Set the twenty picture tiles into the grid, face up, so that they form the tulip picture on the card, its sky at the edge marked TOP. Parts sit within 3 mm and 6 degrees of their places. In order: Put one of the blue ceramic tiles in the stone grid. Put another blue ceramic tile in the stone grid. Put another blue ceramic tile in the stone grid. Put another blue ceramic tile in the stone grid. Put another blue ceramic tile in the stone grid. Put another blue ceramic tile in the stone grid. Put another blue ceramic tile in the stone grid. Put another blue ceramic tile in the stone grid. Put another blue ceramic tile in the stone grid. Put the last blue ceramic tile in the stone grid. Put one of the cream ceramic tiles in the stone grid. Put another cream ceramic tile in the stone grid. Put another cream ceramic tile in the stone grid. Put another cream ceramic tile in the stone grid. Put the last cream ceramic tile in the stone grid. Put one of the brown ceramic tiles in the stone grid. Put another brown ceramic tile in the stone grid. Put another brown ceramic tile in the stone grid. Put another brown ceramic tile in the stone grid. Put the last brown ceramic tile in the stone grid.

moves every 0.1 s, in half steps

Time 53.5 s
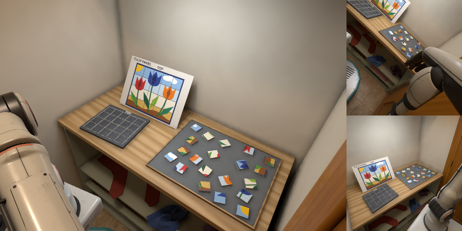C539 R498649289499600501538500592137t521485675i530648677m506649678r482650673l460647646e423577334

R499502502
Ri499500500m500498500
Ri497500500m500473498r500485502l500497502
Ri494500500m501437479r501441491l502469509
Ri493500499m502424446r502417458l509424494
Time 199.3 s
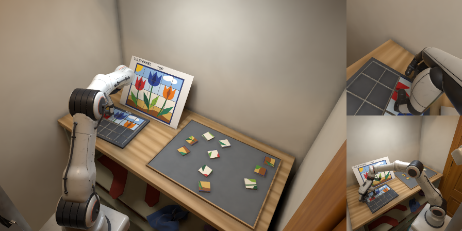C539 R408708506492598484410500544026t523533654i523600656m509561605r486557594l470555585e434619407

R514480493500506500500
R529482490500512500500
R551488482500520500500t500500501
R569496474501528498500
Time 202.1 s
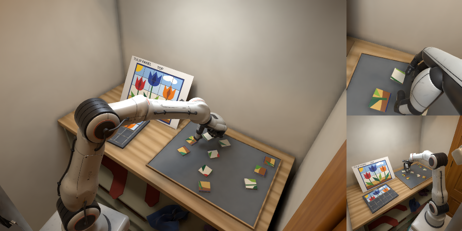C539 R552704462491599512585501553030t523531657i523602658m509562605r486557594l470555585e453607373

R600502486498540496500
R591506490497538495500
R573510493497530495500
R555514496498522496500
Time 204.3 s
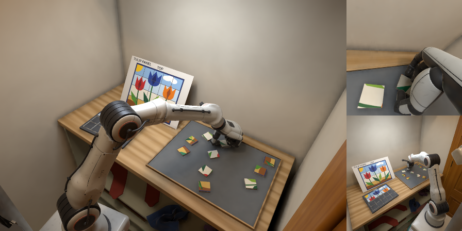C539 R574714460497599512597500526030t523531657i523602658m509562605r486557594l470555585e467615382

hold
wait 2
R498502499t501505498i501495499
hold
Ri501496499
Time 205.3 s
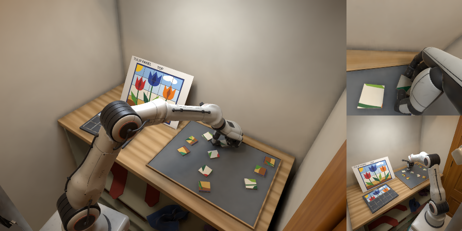C539 R574714460497599512597500526025t523533656i524596656m509562605r486557593l469556584e467615382

R498488499t501506498i501495499r500500496l501501496
R492480501m500500495r500500496l501501496
R479472503500496500500t501507497i500495499m500500495r500500496
R458468504500492500500t501507497i501493498r500501496l500501497
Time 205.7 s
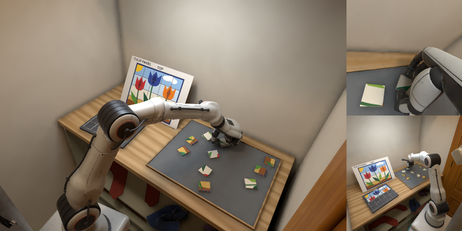C539 R572710461497599512596500527024t523534655i524596657m509561598r486557587l470557578e464613381

R438472506500488500500t501508497m500500496r500501496l500501497
R418478508500484500500m500500496r500501496l500501497
R400486508499482502500
R390494510499480502500t501507498i501492497m500501497r499501497l500501497
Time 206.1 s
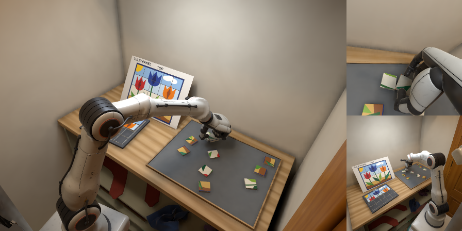C539 R554705462497599511593499537023t524534655i524596657m509561593r486558583l469558575e453607375

R390500510500480503500
R389500512500480503500m500502498r499502498l500501498
R389502512500480503500
R389502512500478503500t500507498m500502498r500502499
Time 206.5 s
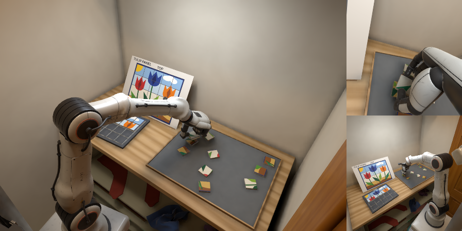C539 R533704464496599511587498549024t524534655i524596657m509563591r486560580l469559573e441603367

R387502511499478504500
R389502512499478504500
R389504512499478504500
R389502512500480503500
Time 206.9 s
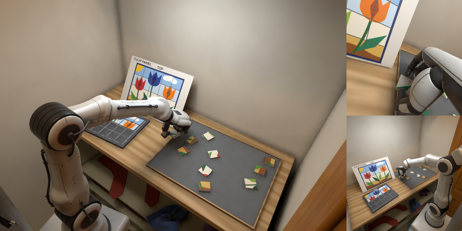C539 R509704466494599510578499562025t524534655i524596657m509564589r486561580l469559572e431601359

R388502513500480503500
R390502513500480503500
R389502512499478504500
R386502512499478504500
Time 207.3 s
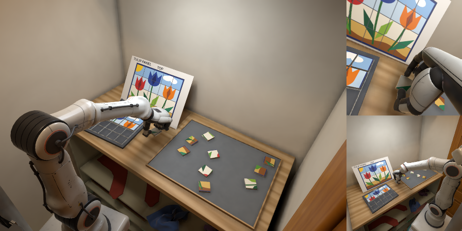C539 R482704469493599508566499575025t524534655i524596657m509564589r486561580l469559572e426601350

R388502513499478504500
R395502511500480503500
R400502511502482504500
R413508508499484504500
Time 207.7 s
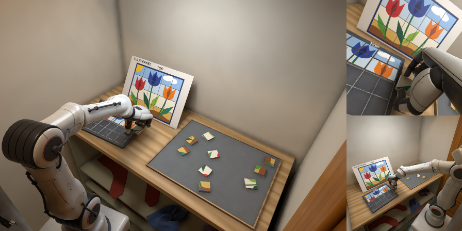C539 R461704471492599507556499583025t524534655i524596657m509564589r486561580l469559572e425602344

R431514508499486504500
R454518506499490504500
R472516503
R486512501500498503500
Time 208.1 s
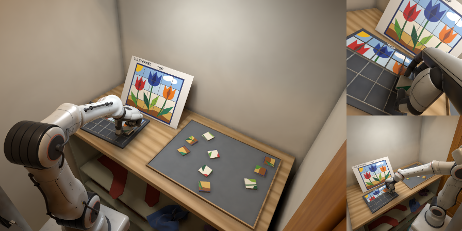C539 R447707472490599505549500587025t524534655i524596657m509564589r486561580l469559572e426602344

hold
hold
R500500500
hold
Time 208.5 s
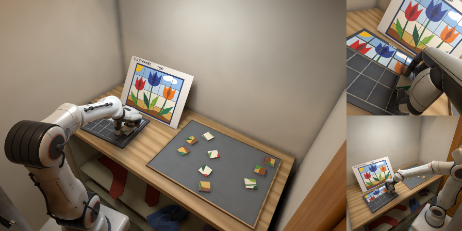C539 R447708472489599505548500588025t524534655i524596657m509564589r486561580l469559572e426602344

R502504501
R503510503500498497500
R504512501
R503512500498498499500
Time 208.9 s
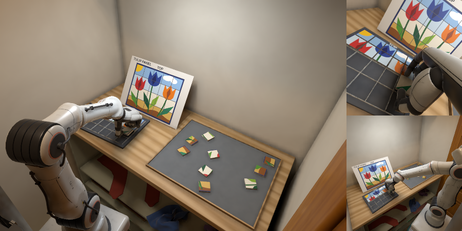C539 R447709473491599505547500588025t524534655i524596657m509564589r486561580l469559572e427602345

R500512500
R500510500
hold
hold
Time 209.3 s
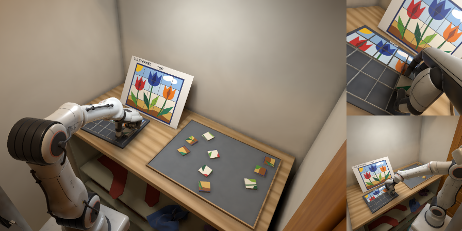C539 R447711473491599504547500588025t524534655i524596657m509564589r486561580l469559572e427602346

R500502500
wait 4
R501502498
hold
hold
hold
Rt500503499i501496498
Rt500501500i500499500
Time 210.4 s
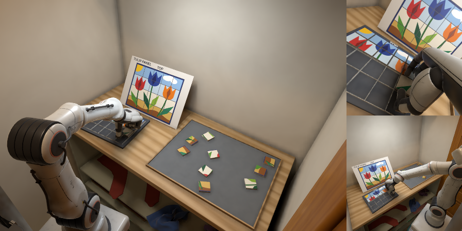C539 R448711472491599505547500588025t524534655i524596657m509564589r486561580l469559572e427602346

Rt500499500i500501500
Rt500498500i500502500
Rt500497500i500503500
Ri500503500
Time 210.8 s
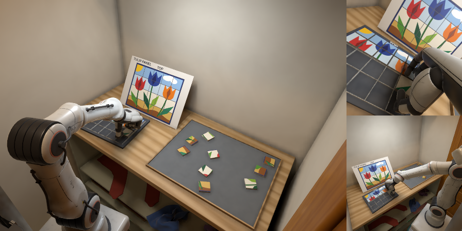C539 R448711472491599505547500588029t524531655i524598657m509564589r486561580l469559572e427602346

Rt500499500i499502500
Ri499502500
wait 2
R500494500t499498502i499505502m500499503r500499502l500499502
R503484500t499499502m500498509l501498505
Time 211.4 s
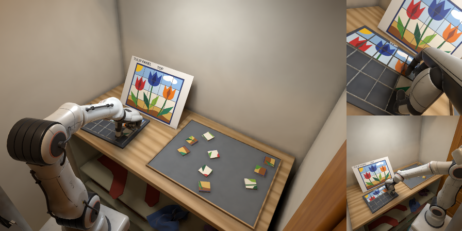C539 R448710472491599505547500588032t524530656i523603658m509564591r486560581l469559573e427602346

R514474499500502500500i499503501m500497511r500497508l502496506
R530474499500504500500i500499500m500499510r500498505l501498507
R547482500500506500500m500500507
R567492498500508500500t500501500r500500503l500500505
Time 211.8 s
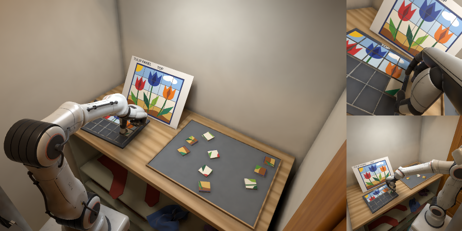C539 R455705473491599505550500587031t523530657i523603659m509562603r486558587l469556581e426602345

R585498498500510500500m500500503l500500503
R598500498500512500500r500500503
R602502499501512498500r500500503l501500501
R603502497500512497500r500500503
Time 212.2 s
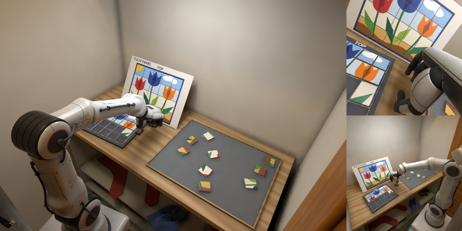C539 R474704473490599506556501583030t523531657i523603659m509562605r486558591l469556584e427601351

R603502497500512497500r500500503
R605502496500512497500r500499502
R602502496501512498500
R603502497501514498500
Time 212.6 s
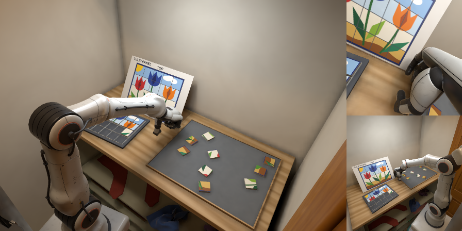C539 R499704472490599507564501577030t523531657i523603659m509562605r486557594l470556584e432601360

R603502497500514497500
R603502497500512497500
R601502498500512497500
R601502498503514497500
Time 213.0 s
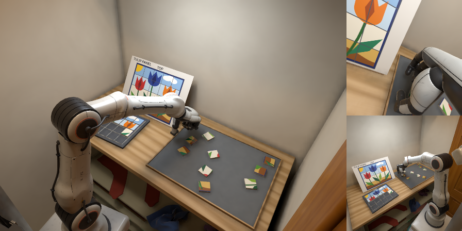C539 R522704472490599508571501571030t523531657i523603659m509562605r486557594l470556584e441603368

R603502497503514497500
R603502497500512497500
R595504498500510497500
R584504499501510498500
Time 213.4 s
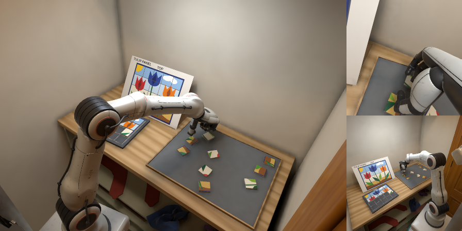C539 R541705472491599509576501565030t523531657i523603659m509562605r486557594l470556584e452607376

R568510499503510497500
R551514498501508496500
R531514500
R516512500
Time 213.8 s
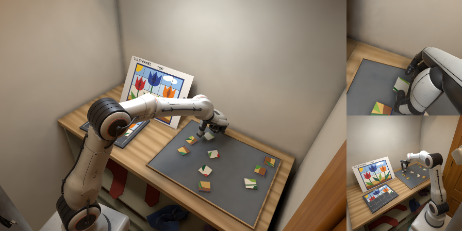C539 R554707472492599509579501561030t523531657i523603659m509562605r486557594l470556584e459611379

R506508499501502498500
hold
hold
hold
hold
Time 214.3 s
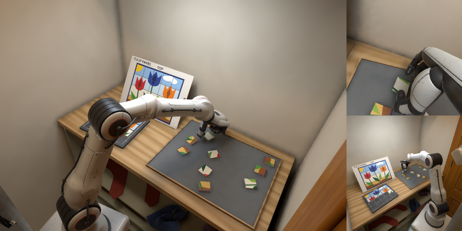C539 R554708472492599510579500561030t523531657i523603659m509562605r486557594l470556584e460611379

R497514503
R496526505500502500500
R495530503
R497524500
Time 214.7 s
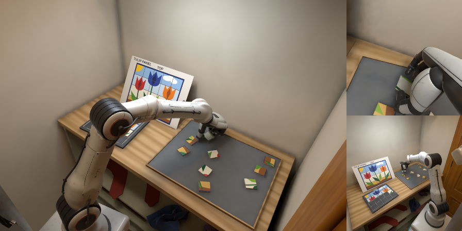C539 R553712473492599510580500560030t523531657i523603659m509562605r486557594l470556584e460612381

R498516499
R500510500
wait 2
R498502499
hold
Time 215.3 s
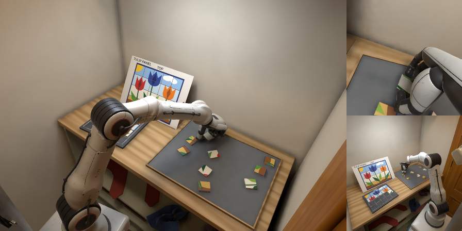C539 R553714473492599510580500560030t523531657i523603659m509562605r486557594l470556584e461612381

hold
hold
Rt501505498i501495498
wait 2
Rt499497500
